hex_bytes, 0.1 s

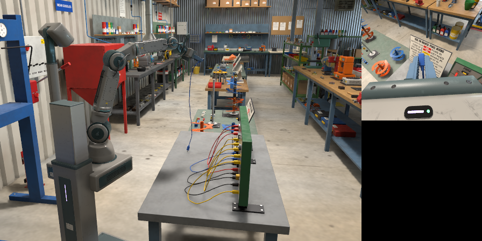R 114 167 1920, 78 45 45, 50 0 -87, 12. Base. Camera 773, 0 28 96, 100 0 0

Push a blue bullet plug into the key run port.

73088480D7CE7CE824FFF800800800
